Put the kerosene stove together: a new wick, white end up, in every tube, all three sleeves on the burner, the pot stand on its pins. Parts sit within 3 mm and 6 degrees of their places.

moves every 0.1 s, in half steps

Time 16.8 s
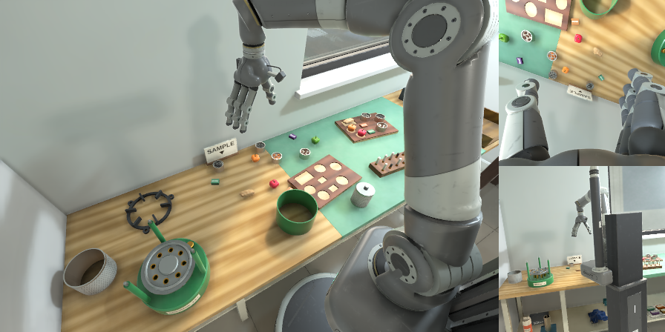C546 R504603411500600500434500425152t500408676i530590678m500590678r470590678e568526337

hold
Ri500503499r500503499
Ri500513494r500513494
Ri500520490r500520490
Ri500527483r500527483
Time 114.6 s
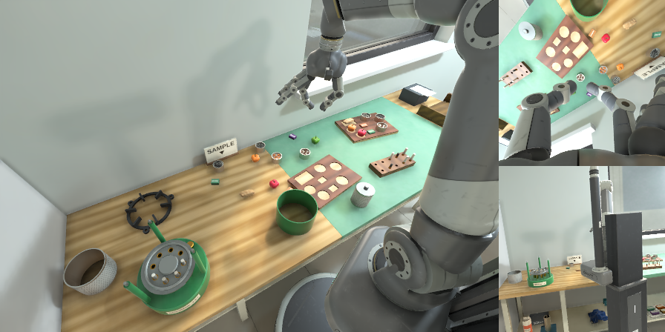C546 R559602419499600500402499521017t500478676i530624657m500519678r470624657e581519324

R602500537501494498500
R602500532
R606500530500496500500
R607500528500496500500
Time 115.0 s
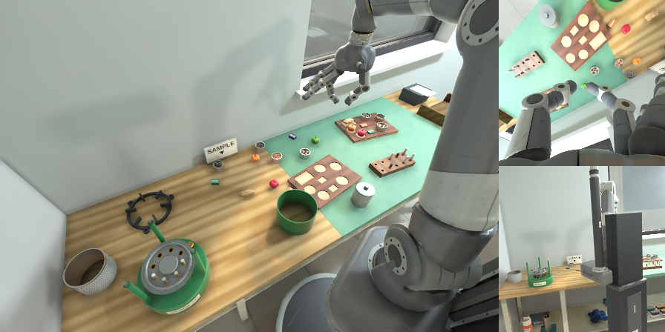C546 R582602427499600500401499517017t500478676i530624657m500519678r470624657e585520329

R606500525501496498500
R608500521501496498500
R607500519501494498500
R610500516
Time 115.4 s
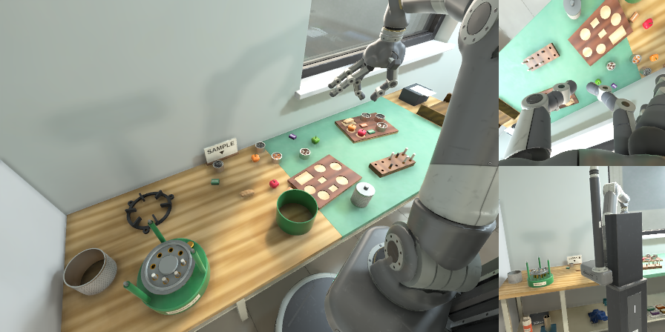C546 R605602432499600500401499513017t500478676i530624657m500519678r470624657e591523334

R609500513499496497500
R608502511498496499500
R607508510500496500500
R602528505501496498500
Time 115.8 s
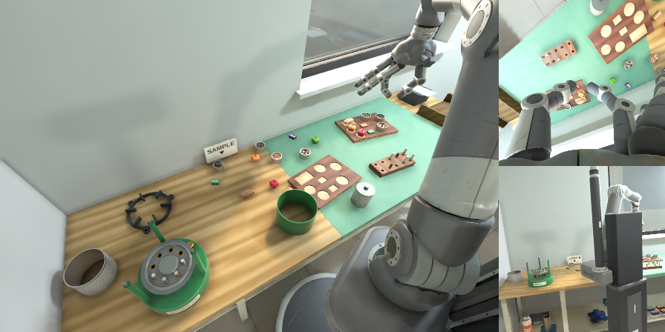C546 R629602434499600499400499510017t500478676i530624657m500519678r470624657e598527341

R592550503501496498500
R575572501501496498500
R562586501
R547596501503498499500
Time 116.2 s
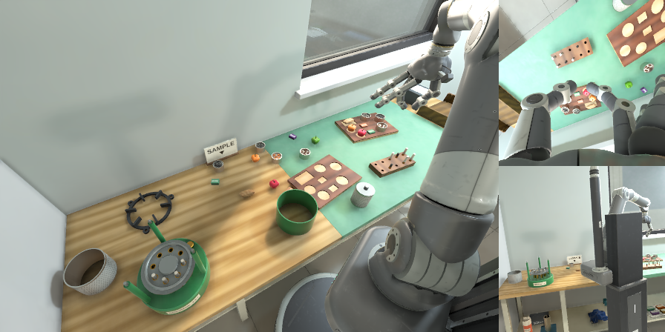C546 R647617435500600499400500507017t500478676i530624657m500519678r470624657e605532347

R536604500
R525608499501498498500
R518608500
R512608499
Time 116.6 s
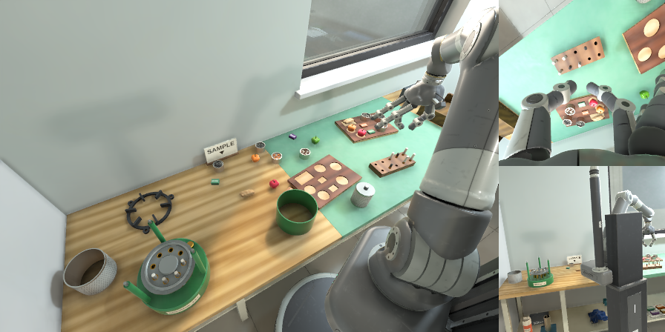C546 R654640435500600499400500506017t500478676i530624657m500519678r470624657e610537353

R507608499
R504600500
R502588501
R500562500
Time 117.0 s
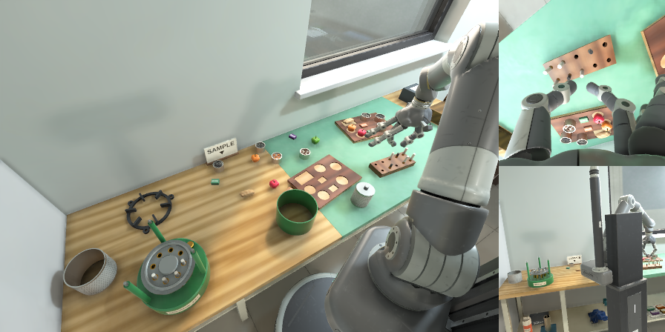C546 R655663435500600499400500506017t500478676i530624657m500519678r470624657e614544360

R499536497
R498516499
hold
hold
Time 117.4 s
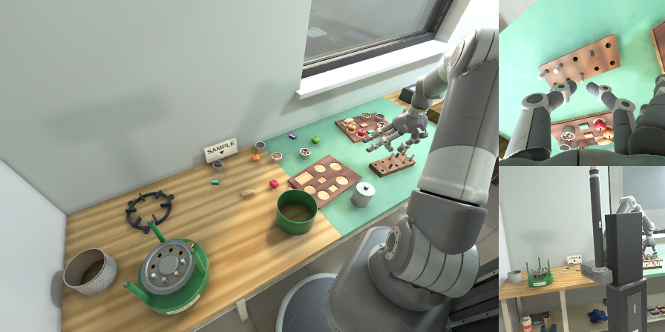C546 R655668435500600500400500506017t500478676i530624657m500519678r470624657e615546361

hold
hold
R501514498
R501528498
R498530499
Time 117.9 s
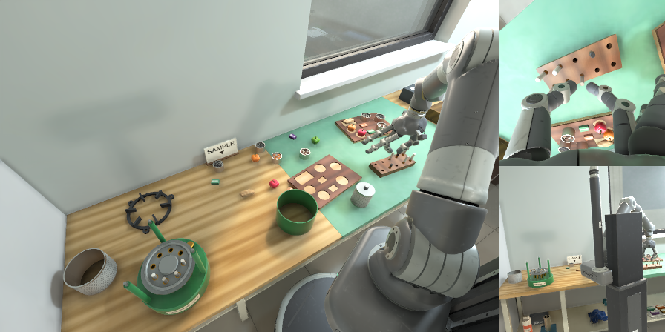C546 R655671434500600500400500506017t500478676i530624657m500519678r470624657e615547362

R498522499
R500510500
hold
R500500500
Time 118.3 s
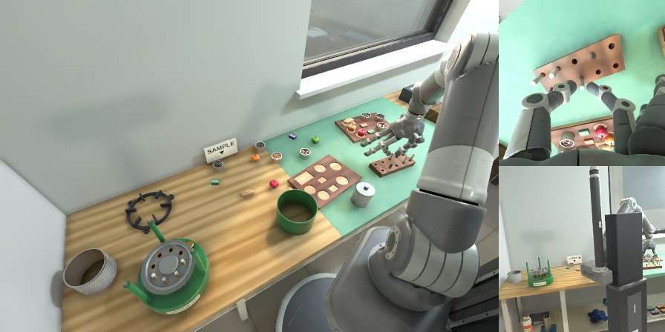C546 R655674434500600500400500506017t500478676i530624657m500519678r470624657e616549363

hold
Rt500505499m500497500
Rt500506499m500496500
R502500501501500503500t500506500
Rt500505500m500496500
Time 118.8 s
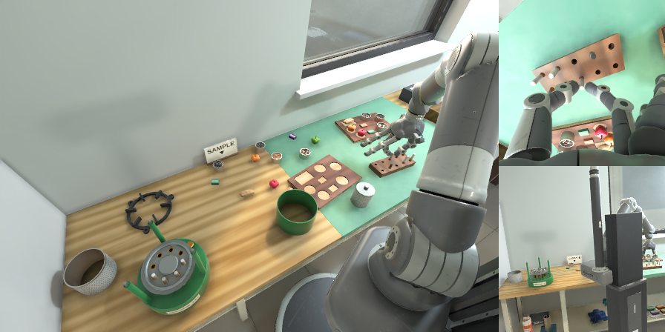C546 R655674435500600500400500506009t500483676i530624657m500515678r470624657e616549363

R503500499499500502500t500505500m500496500
R500500500499500502500t500502499m500498499
R500498500t500505497i500497503m500492496r500496503
R500486500t500509495i500494505m500485493r500493506
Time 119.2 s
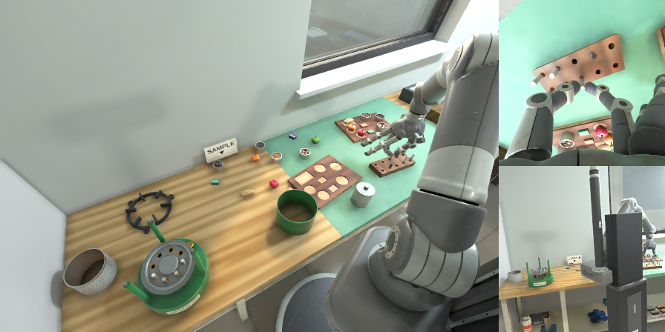C546 R655674435498600500400498506006t500485676i530624657m500514678r470623658e617549363

R500474500t500510496i500493506m500483493r500492506
R500464500i500492506r500492506
R500456500i500492506r500492506
R496438500t500510496i500492506r500492505
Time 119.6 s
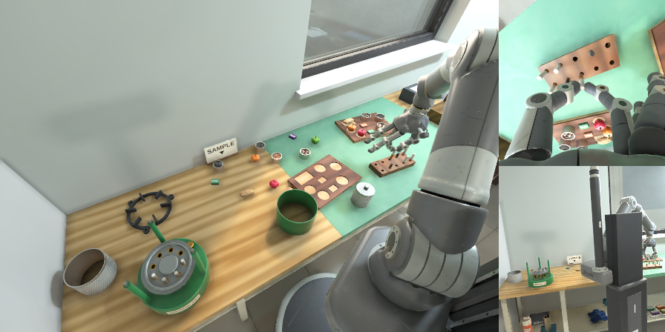C546 R655666435499600500400499506004t500486675i530615665m500513677r470614666e616546360

R487420498i500492505r500492505
R473408496i500492505r500492505
R458406495i500492505r500492505
R441412493i500492505r500492505
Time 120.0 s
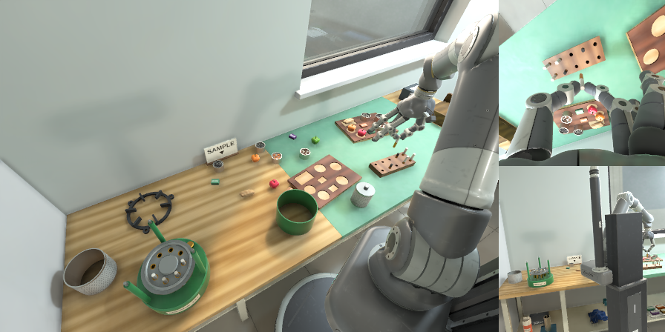C546 R650647434499600500400499506004t500486675i530605671m500513677r470604672e610537353

R427422489i500492504r500492504
R413438486499498502500
R405452485499496502500i500495502
R400464482i500497502r500498501
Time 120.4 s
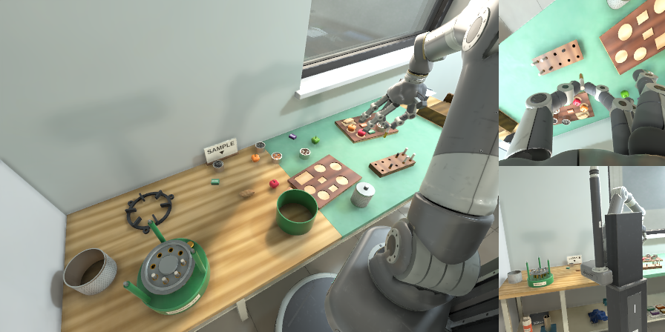C546 R632633431498600501400498504004t500486675i530597675m500513677r470596676e601529344

R397474478497496501500
R395484478497494501500
R396492476
R395496473500494500500
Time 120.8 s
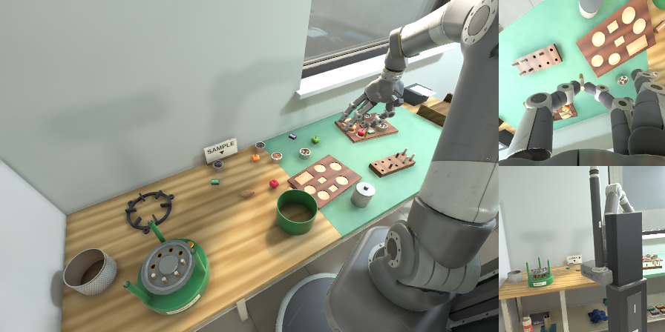C546 R609629426498600500400498501004t500486675i530595677m500513677r470595676e593524336

R394498470500494500500
R395500469499494502500
R398500468499494502500
R399500466499494502500
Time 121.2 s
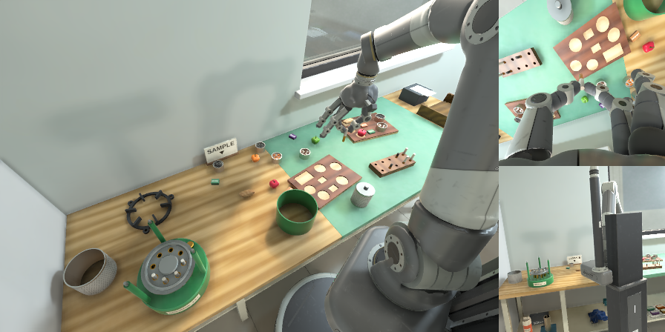C546 R586629420498600500400498497004t500486675i530595677m500513677r470595676e587520329

R399500461499494502500
R399500461500494500500
R399498460500494500500
R399500455499494502500
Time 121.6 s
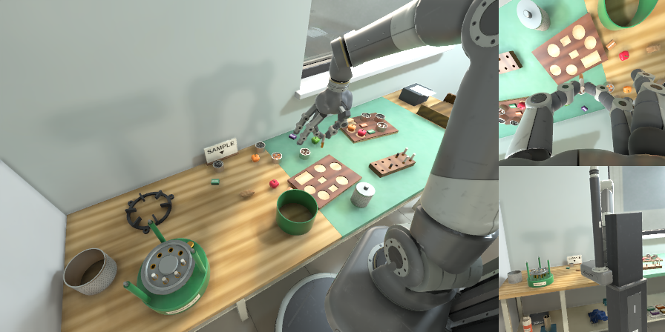C546 R563629411499600500400499492004t500486675i530595677m500513677r470595676e582518323

R402500454499494502500
R403500452499492502500
R404500451499494502500
R405500449499494502500
